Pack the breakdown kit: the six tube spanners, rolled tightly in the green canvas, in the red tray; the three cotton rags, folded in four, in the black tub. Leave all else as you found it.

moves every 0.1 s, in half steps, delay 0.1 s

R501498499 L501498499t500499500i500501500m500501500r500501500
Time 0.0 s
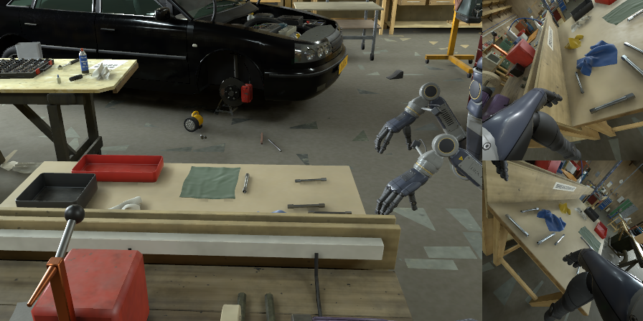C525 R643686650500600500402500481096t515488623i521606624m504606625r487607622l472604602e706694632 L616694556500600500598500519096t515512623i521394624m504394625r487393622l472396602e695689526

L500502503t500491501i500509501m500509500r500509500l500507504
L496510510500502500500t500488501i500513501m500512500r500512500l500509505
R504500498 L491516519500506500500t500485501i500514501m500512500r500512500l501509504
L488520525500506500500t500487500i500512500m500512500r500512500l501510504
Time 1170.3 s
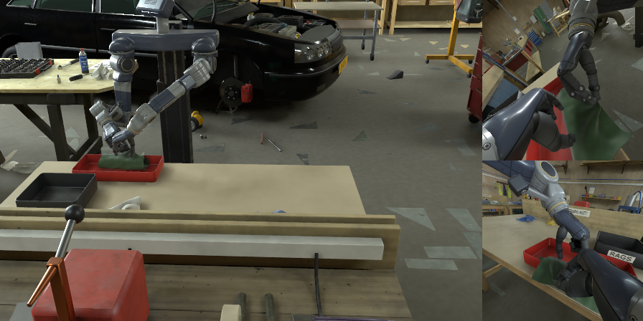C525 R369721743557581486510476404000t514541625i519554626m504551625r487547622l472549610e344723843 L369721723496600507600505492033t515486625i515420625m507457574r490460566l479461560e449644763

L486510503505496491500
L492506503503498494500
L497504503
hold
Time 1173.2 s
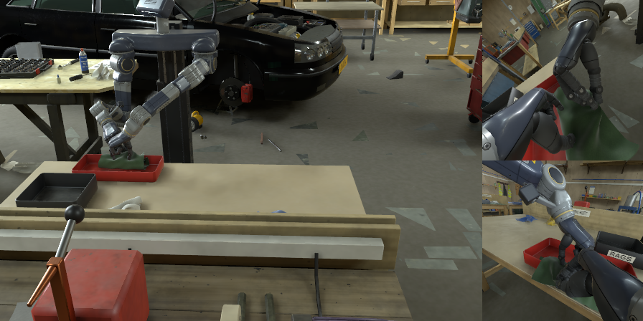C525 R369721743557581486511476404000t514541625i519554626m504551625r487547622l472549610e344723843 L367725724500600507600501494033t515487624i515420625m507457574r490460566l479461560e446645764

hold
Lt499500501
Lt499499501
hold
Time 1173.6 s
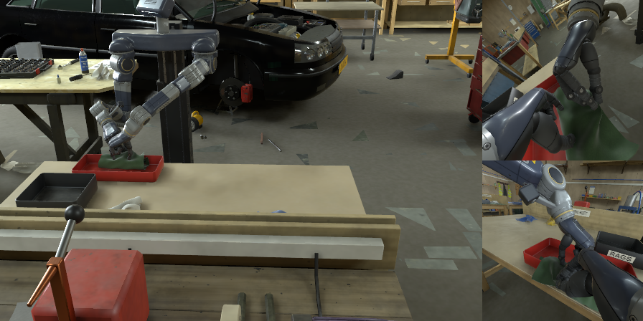C525 R369721743557581486511476404000t514541625i519554626m504551625r487547622l472549610e344723843 L367725724500600507600501494033t515487625i515420625m507457574r490460566l479461560e446645764

hold
hold
L501504501
hold
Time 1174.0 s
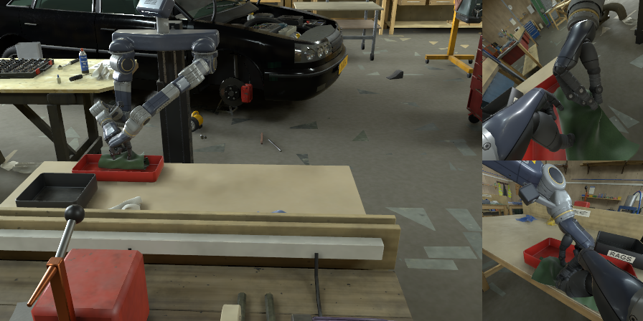C525 R369721743557581486511476404000t514541625i519554626m504551625r487547622l472549610e344723843 L367725724500600507600501494033t515486625i515420625m507457574r490460566l479461560e445645764

hold
hold
hold
Lt499500499
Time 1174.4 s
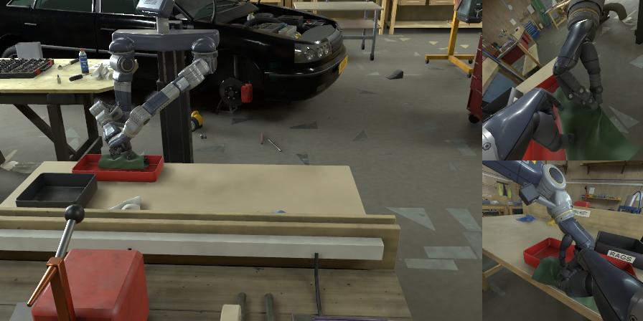C525 R369721743557581486511476404000t514541625i519554626m504551625r487547622l472549610e344723843 L367725724500600507600501494033t515486625i515420625m507457574r490460566l479461560e445645764

hold
hold
Lt500501500
Li500499501
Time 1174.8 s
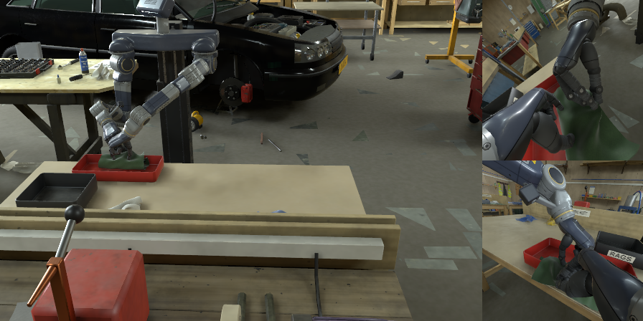C525 R369721743557581486511476404000t514541625i519554626m504551625r487547622l472549610e344723843 L367725724500600507600501494033t515487624i515420625m507457574r490460566l479461560e445645764

hold
hold
hold
hold
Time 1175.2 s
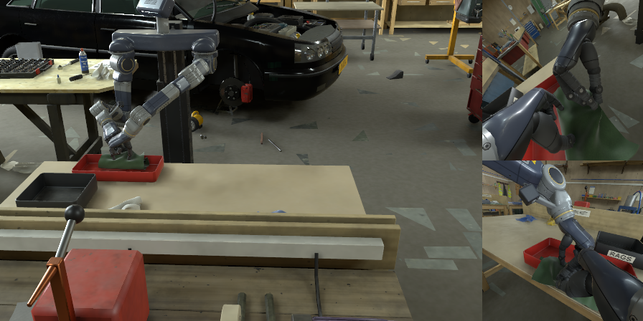C525 R369721743557581486511476404000t514541625i519554626m504551625r487547622l472549610e344723843 L367725724500600507600501494034t515487624i515420626m507457574r490460566l479461560e445645764

hold
Lt500499500i499500499
hold
hold
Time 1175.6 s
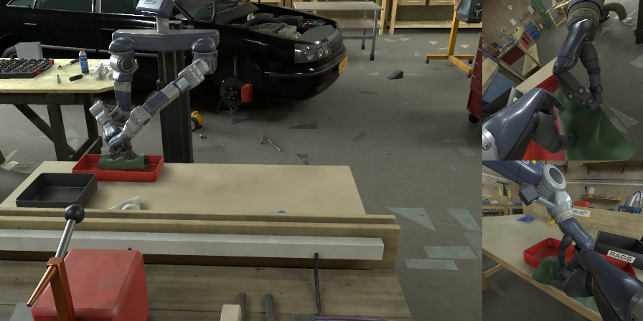C525 R369721743557581486511476404000t514541625i519554626m504551625r487547622l472549610e344723843 L367725724500600507600501494033t515487624i515420625m507457574r490460566l479461560e445645764

hold
hold
hold
hold
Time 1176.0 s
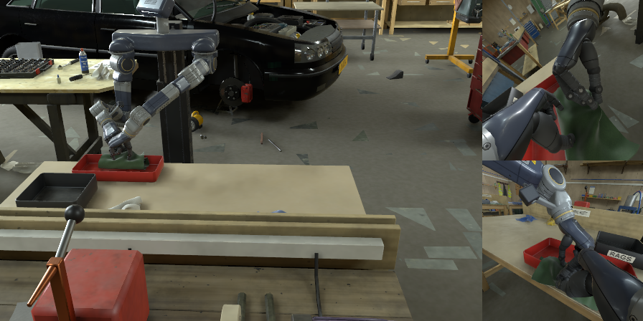C525 R369721743557581486511476404000t514541625i519554626m504551625r487547622l472549610e344723843 L367725724500600507600501494033t515487624i515420625m507457574r490460566l479461560e445645764

Lt500500501
hold
hold
hold
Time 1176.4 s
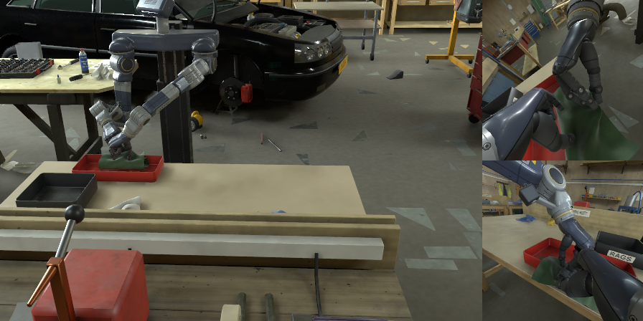C525 R369721743557581486511476404000t514541625i519554626m504551625r487547622l472549610e344723843 L367725724500600507600501494033t515487625i515420625m507457574r490460566l479461560e445645764

hold
hold
Li499500501
Lt499500499
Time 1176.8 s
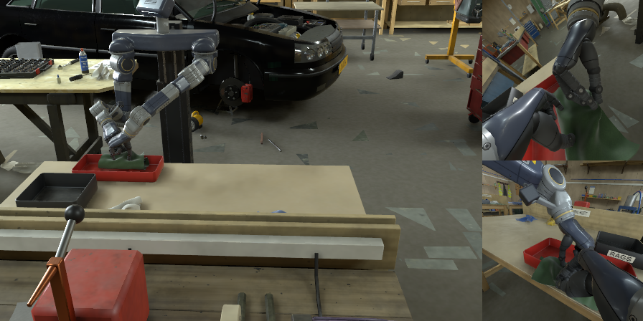C525 R369721743557581486510476404000t514541625i519554626m504551625r487547622l472549610e344723843 L367725724500600507600500494033t515487625i515420625m507457574r490460566l479461560e445645764

hold
hold
hold
Li500499499
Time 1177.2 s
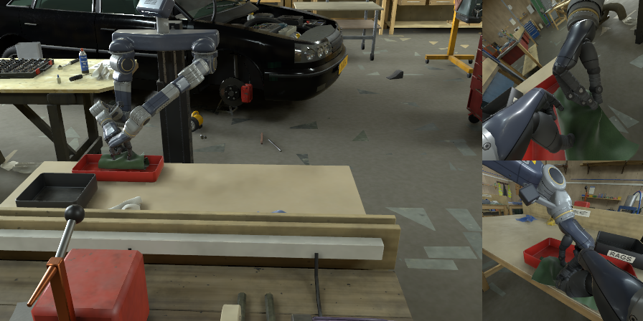C525 R369721743557581486511476404000t514541625i519554626m504551625r487547622l472549610e344723843 L367725724500600507600501494033t515487624i515420626m507457574r490460566l479461560e445645764

hold
hold
L503504500499498499500
hold
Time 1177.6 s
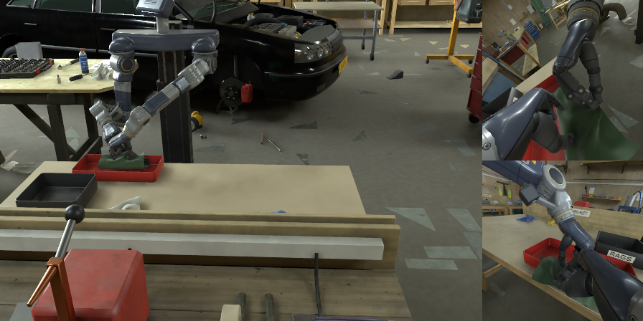C525 R369721743557581486511476404000t514541625i519554626m504551625r487547622l472549610e344723843 L367725724500600507600501494033t515487624i515419625m507457574r490460566l479461560e445645764

L504504501
L503506500500500497500
Lt500500501
L503504500i500500501
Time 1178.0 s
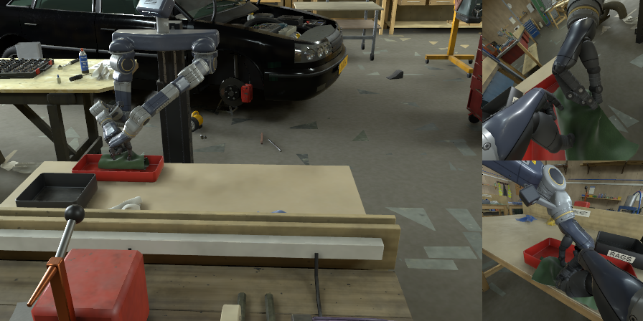C525 R369721743557581486510476404000t514541625i519554626m504551625r487547622l472549610e344723843 L367726724501600507600500494033t515487624i515419625m507457574r490460566l479461560e445645764

hold
hold
Rt503525489 Lt499501500i499500500
Rt502515493i501490496m500499498r500505500l499505500
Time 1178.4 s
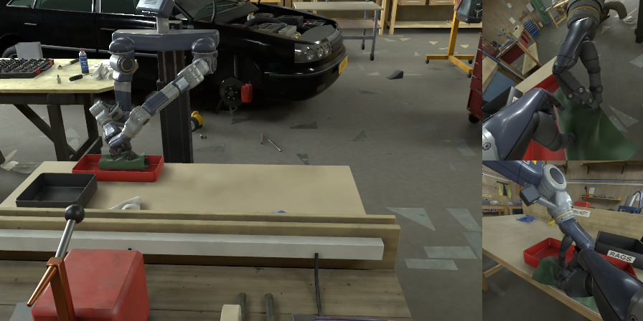C525 R369721743557581486511476404000t514541625i519554626m504551625r487547622l472549610e344723843 L367725724501600507600500494033t516486625i515420626m507457574r490460566l479461560e445645764

R503498500t501499498i502504500m500508500r500508500l498514501 Lt499501499
R503498500499498501500t501489499i502509498m500513500r500512500l500514500
Rt500487500i501511499m500513501r500514500l501512500
Rr500509500l501506499
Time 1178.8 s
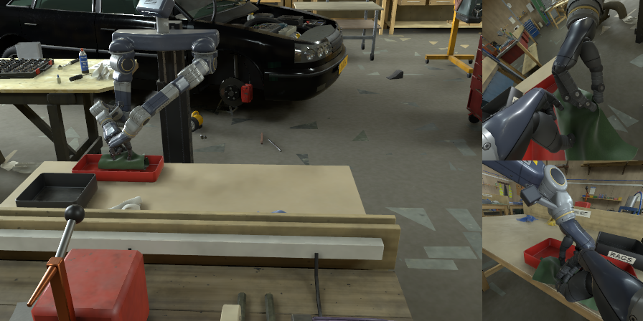C525 R370720743556581486512475404014t515533624i521561625m504562625r487560622l472563610e344723843 L367725724501600507600500494034t515487624i515420626m507457574r490460566l479461560e445645764

Rt500496500i500503500m500502500r500505500l501504499
Li499500499
Ri500499500
hold
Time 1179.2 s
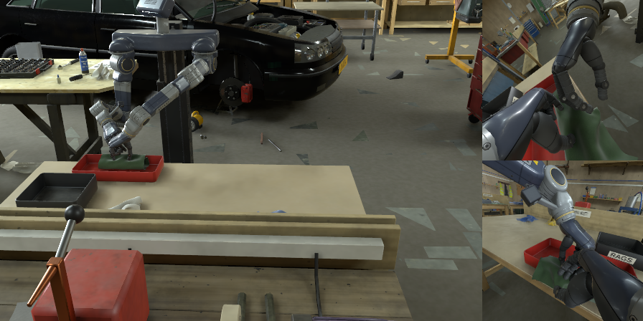C525 R370720743556581486512475404020t515529624i521564625m504565625r487565622l473567609e344723843 L367726724501600507600500494034t515487624i515419625m507457574r490460566l479461560e445645764

hold
hold
Li500501501
hold
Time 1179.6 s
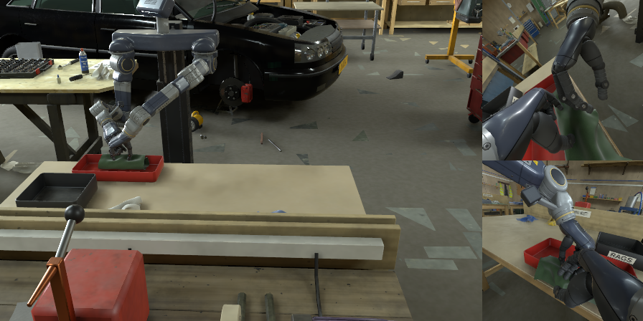C525 R370720743556581486511475404020t515529624i521564625m504565625r487565622l473567609e344723843 L367726724501600507600500494034t515487624i515419625m507457574r490460566l479461560e445645764

hold
R497494503
R496486507500500503500 Lt500500501
R489476512500498506500
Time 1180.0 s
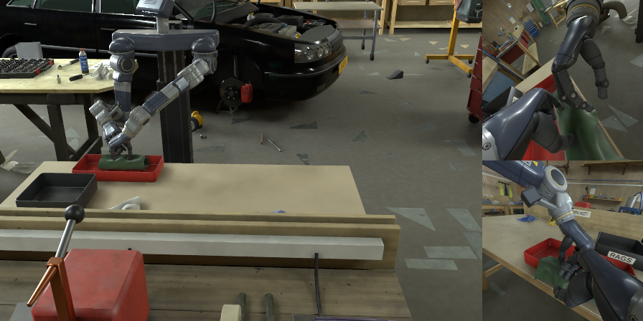C525 R369719744556582486512475404020t515529624i521564625m504565625r487565622l473567609e343723842 L367725724501600507600500494034t515487624i515420626m507457574r490460566l479461560e445645764

R486468515500498506500
R482468511499492507500 Lt500499500
R479474505496484510500
R474480498492478512500
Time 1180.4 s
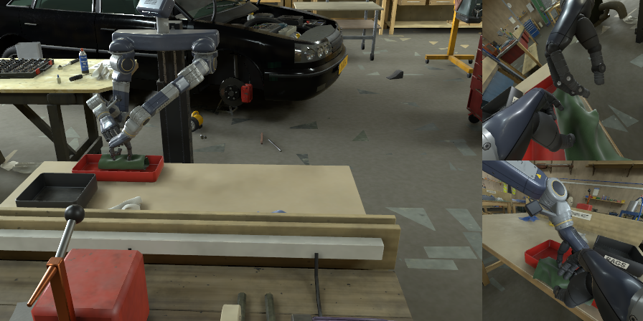C525 R365713746551585488519475405020t515529624i521564625m504565625r487565622l473567609e338722838 L367725724501600507600500494033t515486625i515420626m507457574r490460566l479461560e445645764

R472484495488474513500
R470486491488472513500e448484471
R470488491489472515500
R470488491489472515500
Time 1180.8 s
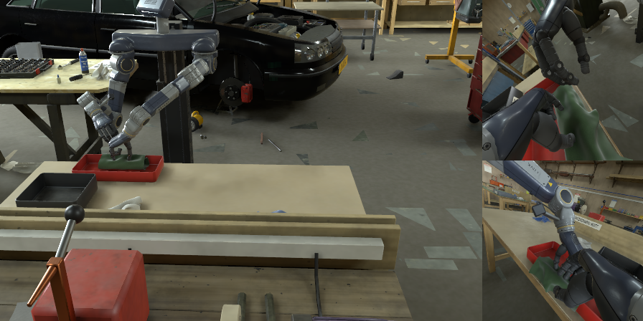C525 R358710744545589490541470414020t515529624i521564625m504565625r487565622l473567609e328718832 L367725724501600507600500494033t515486625i515420626m507457574r490460566l479461560e445645764

R470486491489470512500 Lt500500499i500501499
R471488490489470512500
R473490488489472515500
R474492487488472513500
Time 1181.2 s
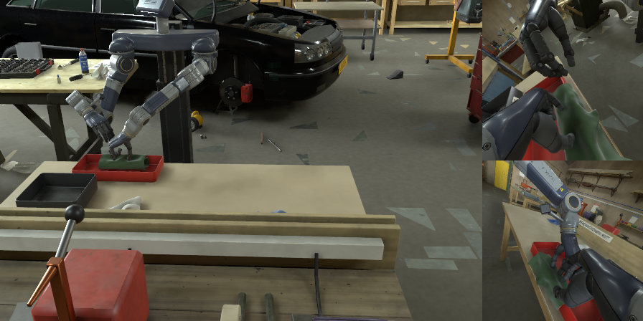C525 R351708742537592492562469428020t515529624i521564625m504565625r487565622l473567609e319713825 L367726724501600507600500494033t515487624i515420625m507457574r490460566l479461560e445645764

R477496487486472509500
R480500484483472506500 Li500501501
R482504484485472505500
R484506482483472504500 Lt500500501
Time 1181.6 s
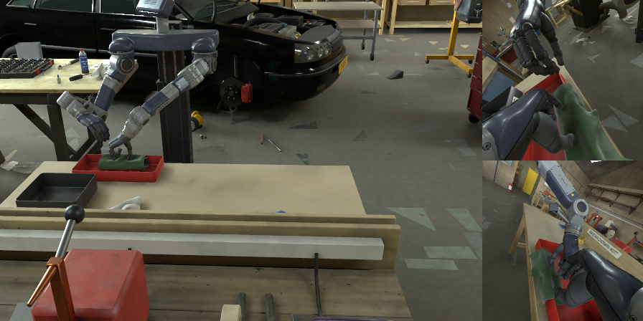C525 R345708738534593489577466447020t515529624i521564625m504565625r487565622l473567609e314708819 L367726724501600507600500494033t515487624i515420625m507457574r490460566l479461560e445645764

R484506482483470504500
R484508482483470504500
R485508481483472504500
R485508481483472504500
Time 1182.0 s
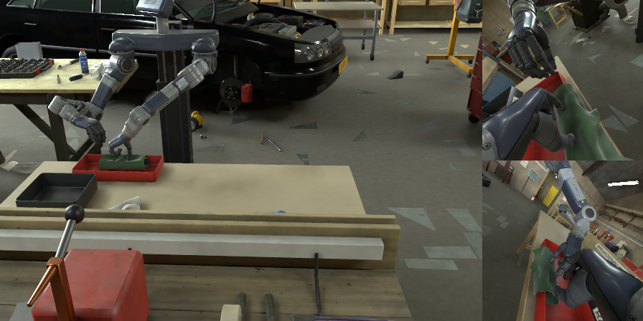C525 R342710733535593485588462470020t515529624i521564625m504565625r487565622l473567609e311704814 L367726724501600507600500494033t515487625i515420626m507457574r490460566l479461560e445645764

R485510481483470504500 Li500499500
R485510481485472502500
R487508482486474503500
R491506486487480502500
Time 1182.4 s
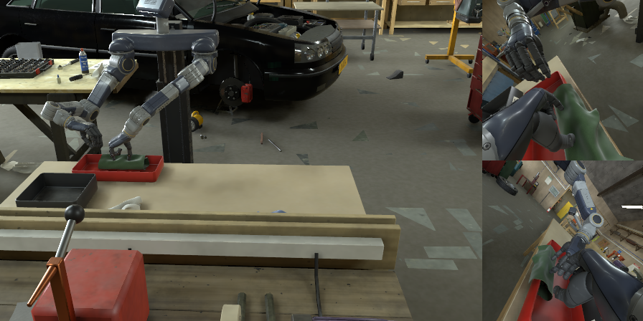C525 R338712729537591482592462494020t515529624i521564625m504565625r487565622l473567609e309697807 L367726724501600507600500494033t515487625i515420625m507457574r490460566l479461560e445645764

R494504492490486502500
R496500496494492503500 Lt501501499
hold
Lt500501499
